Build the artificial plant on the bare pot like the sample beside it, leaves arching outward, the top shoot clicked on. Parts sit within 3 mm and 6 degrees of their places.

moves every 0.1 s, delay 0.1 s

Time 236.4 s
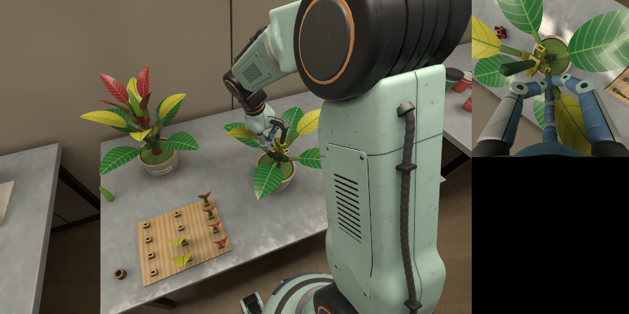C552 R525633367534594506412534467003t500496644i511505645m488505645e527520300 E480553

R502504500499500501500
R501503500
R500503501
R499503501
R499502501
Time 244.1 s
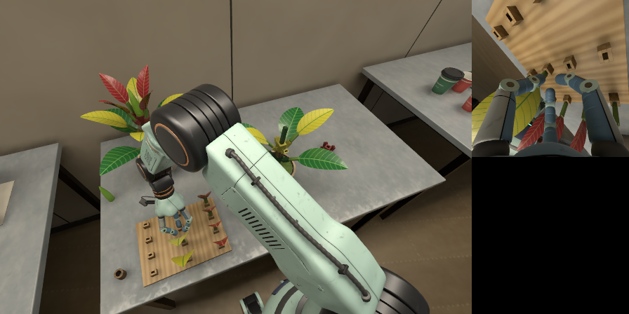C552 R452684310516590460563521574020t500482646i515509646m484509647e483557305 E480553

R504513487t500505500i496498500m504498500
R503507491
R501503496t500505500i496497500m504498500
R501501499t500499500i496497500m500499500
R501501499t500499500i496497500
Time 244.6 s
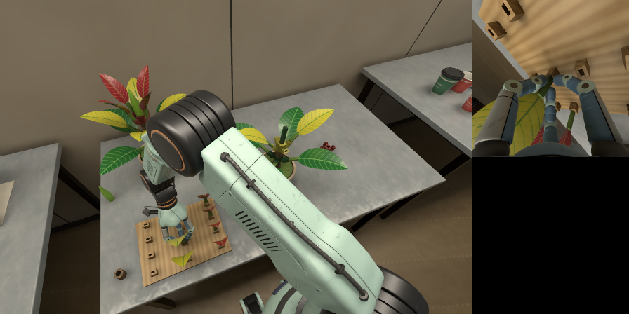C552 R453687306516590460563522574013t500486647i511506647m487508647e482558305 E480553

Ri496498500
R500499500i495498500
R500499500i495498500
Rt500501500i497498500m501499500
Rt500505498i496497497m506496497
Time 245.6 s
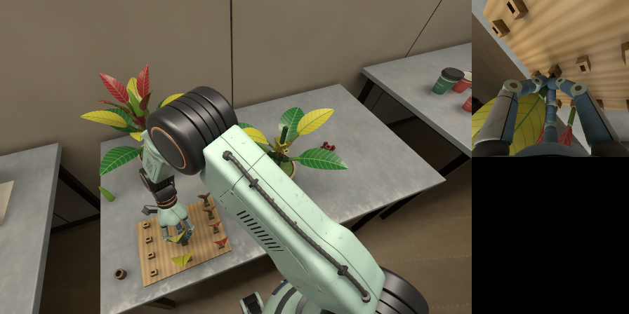C552 R453681306516590460562522575004t500487646i502501644m489508646e484553304 E480553

R507456533499484506500
R509454543498479508500m507493496
R511454546497477509500t500507497i495498497m508493495
R512455547497475509500t500508496i494497496m509492494
R514455548498473509500m510491494
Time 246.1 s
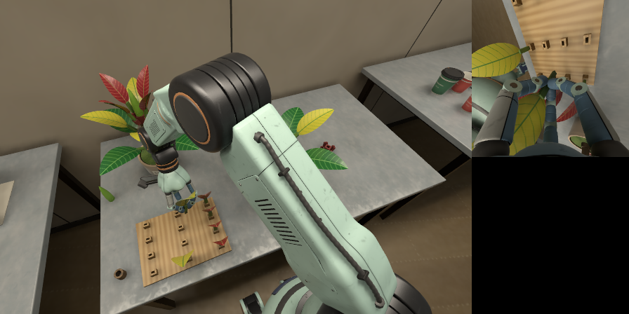C552 R458656329517592463525532591004t500487646i503502644m489507646e495542306 E480553

R518460547497472510500t500508496
R522463547496469511500
R527468545495466512500
R531473542494464512500
R534479539494463512500
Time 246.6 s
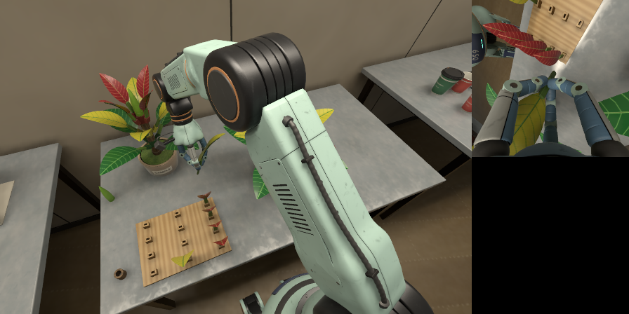C552 R471637353517593466463538585003t500487646i503501644m490507646e505540312 E480553

R536484536494462513500
R537487534493462513500
R538488533493463513500
R538490530494463512500
R539491528494463512500
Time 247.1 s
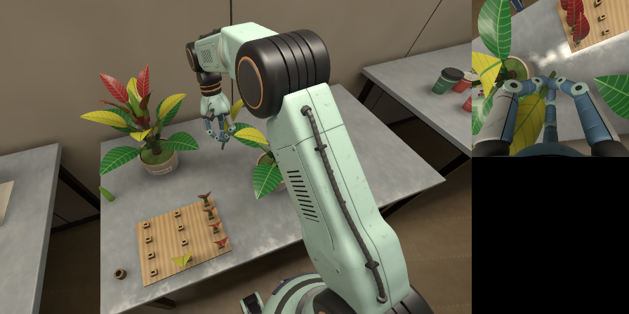C552 R492630372517593467410529534003t500487646i503501644m490507646e515542318 E480553

R539492526494463513500
R540494523495462513500
R542496521496461513500t500509496i495498498m509491494
R542497518497462513500
R542498516497462512500
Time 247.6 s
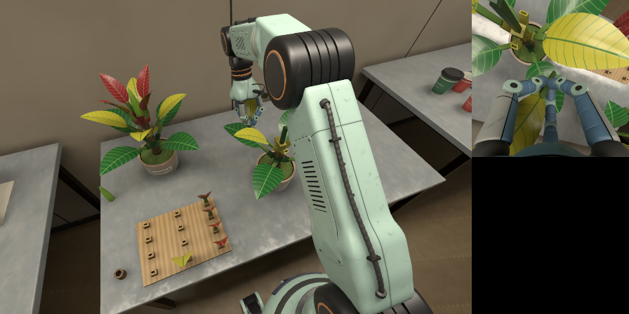C552 R514627384516594470406505465003t500487646i503501644m489507646e525542323 E480553

R542500513497462511500
R537505508498467509500
R530510502499474507500
R518511497500485504500
R508510494500494501500
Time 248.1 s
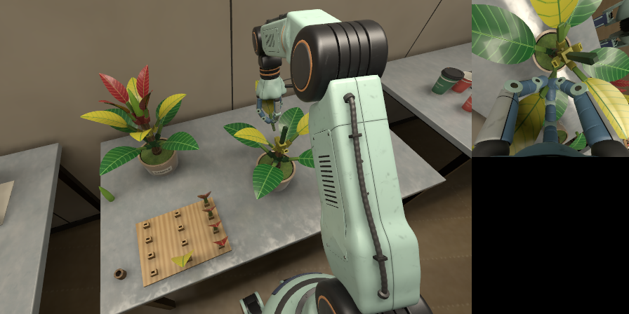C552 R532630387515596476437490423003t500487646i503501644m489507646e533540323 E480553

R502506496
R500502499
hold
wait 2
R501502499m509490493
R503504498501500498500
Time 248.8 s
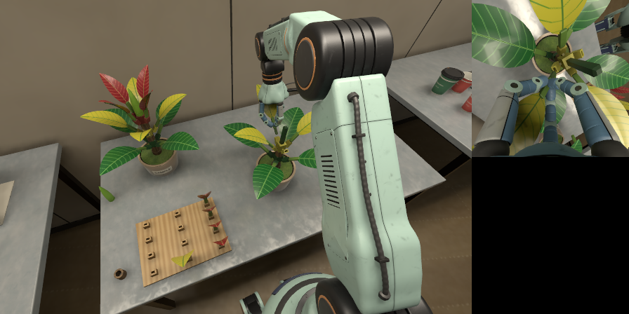C552 R532632386516596476439490422003t500487646i503501644m489507646e534539322 E480553

R502504498
R500503499
R499503499
R499503499
R499503500
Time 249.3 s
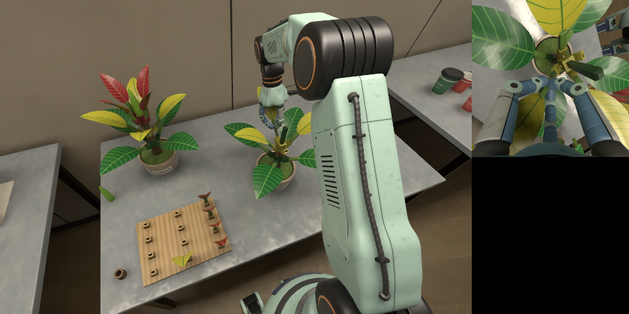C552 R533634385518596477438492422003t500487646i503501644m489506646e533539322 E480553

R499502500
R499502500
R499502500
hold
R500501499t500509495i496499498
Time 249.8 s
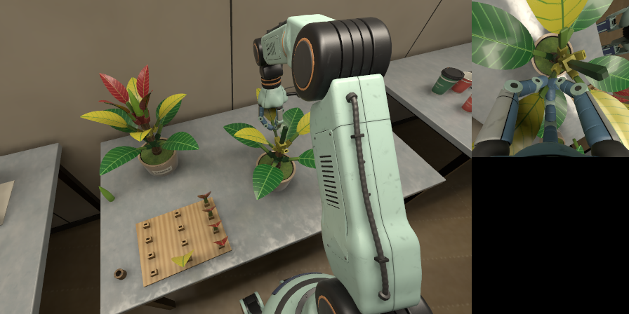C552 R532635385518596477438492422003t500487646i503501644m489506646e533539322 E480553

Rt500508496i498499499m508492494
Rt500506497i499500500m506493496
hold
Ri499500499
hold
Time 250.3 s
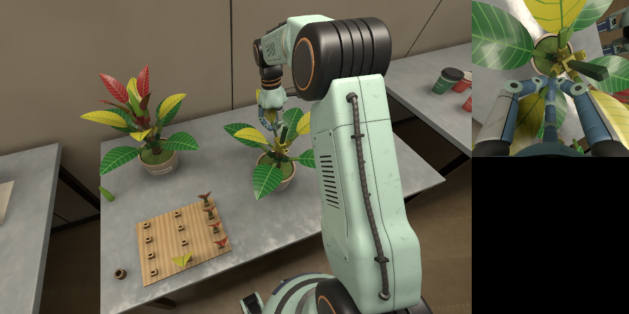C552 R532635385518596477438492422004t500487646i503502645m489507646e533539322 E480553

hold
hold
Ri498499499m507492495
R500501499501502499500
R501502497504505497500t500507496m508492494
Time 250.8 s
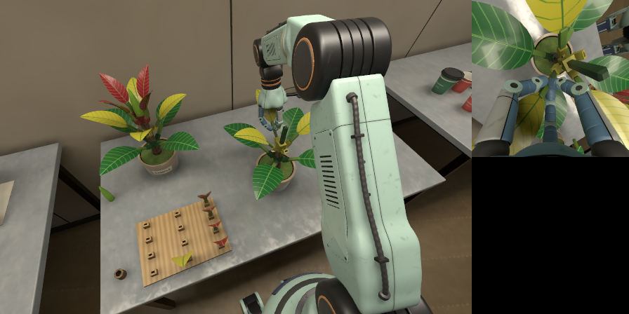C552 R533635385518596477437493422004t500487646i503502644m489507646e533539322 E480553

R501502496506507495500
R501503496507508494500t500508496i497499499
R501503496507509494500
R501503496507508494500
R501504496507508494500t500507497i498499499m505492496
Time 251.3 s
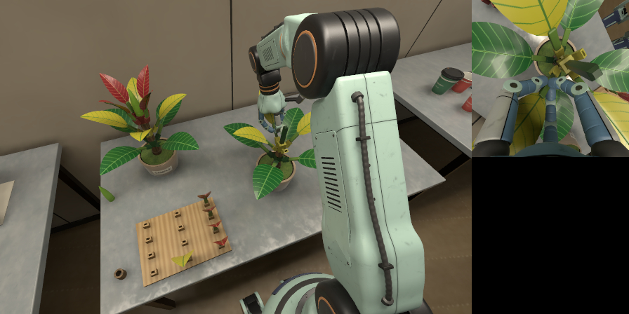C552 R533637383525596486427509433004t500487646i504502645m490507645e531534318 E480553

R500504496506508494500
R501505497504507495500
R501504497503506496500i497500499
R500503498503504497500
Rt501509495i496499498m506491495
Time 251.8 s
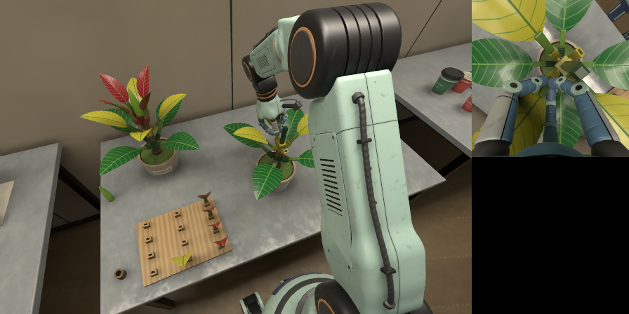C552 R534638381532594490421521443004t500486646i504501644m490507645e529533316 E480553

Rt500505498i498500499m503495498
Rt500501500i500501500m500501500
Rt500498500i502501500m498501500
Rt500496500i504502500m496502500
hold
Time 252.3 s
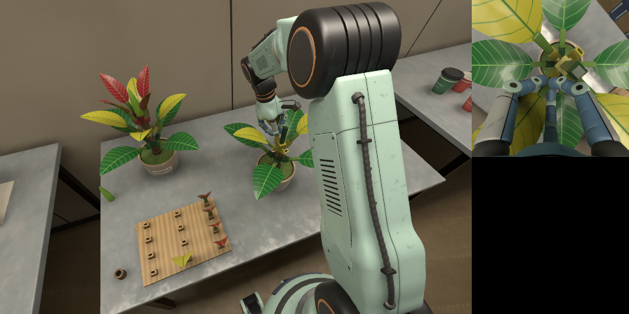C552 R534639381532594491421521443008t500484646i505502644m488508645e529533316 E480553

hold
Ri505503501m500500501
Ri507505502m499500501
hold
Ri505504501
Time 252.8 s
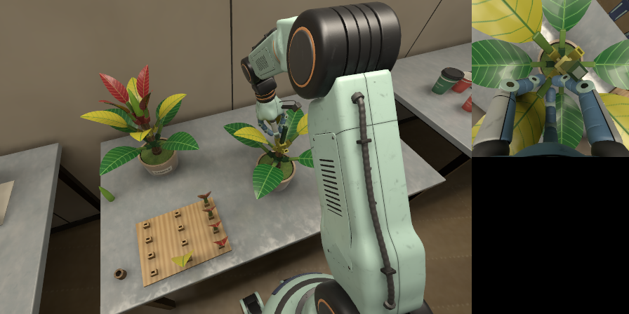C552 R534639381532594490421521443017t500482646i513507646m486509646e529533316 E480553

Rm499500500
hold
hold
R499490496
R497478492500501500500
R493468486501504500500
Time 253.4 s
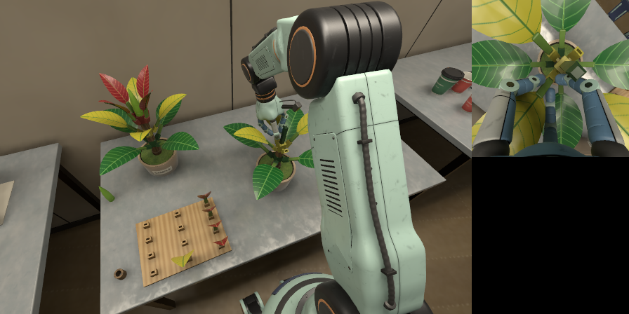C552 R533636380532594490421521443019t500482646i515509646m485509646e530530313 E480553

R487463481502509500500
R476461474504520499500
R468463469505530498500
R463467466505535497500
R462471465506537497500
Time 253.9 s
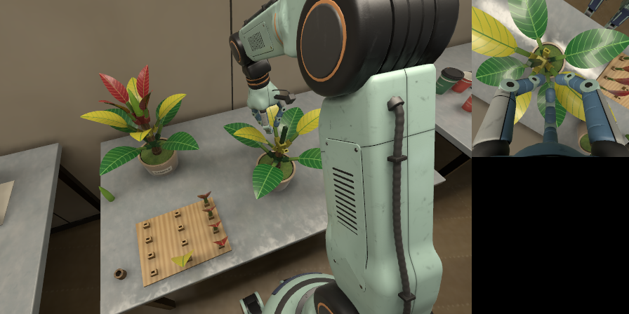C552 R522616367530594487407526476019t500482646i515509646m485509646e528520300 E480553

R461479465506538496500
R460487464506539496500
R461500465505539495500
R462512465505539494500
R463525466505538494500
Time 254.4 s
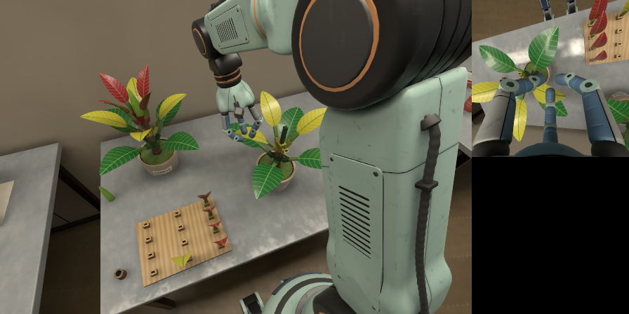C552 R501609348526594478417533545019t500482646i515509646m485509646e523516292 E480553

R464535466505537493500
R466541468504535493500
R466544468504534493500
R467544469504533493500
R467546468504534493500
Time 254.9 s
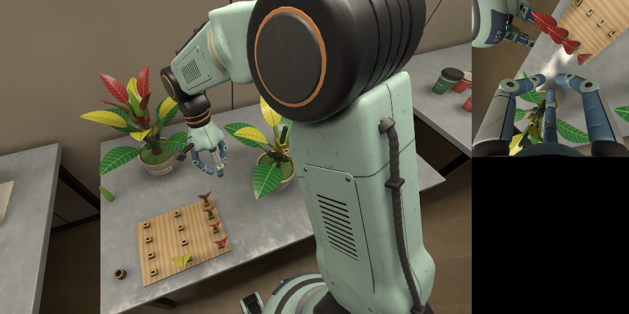C552 R482629330523593471468535588019t500482646i515509646m485509646e512522294 E480553

R467546468503534492500
R466545469503534491500
R466545469503534491500
R467546469503533491500
R471547471502530491500
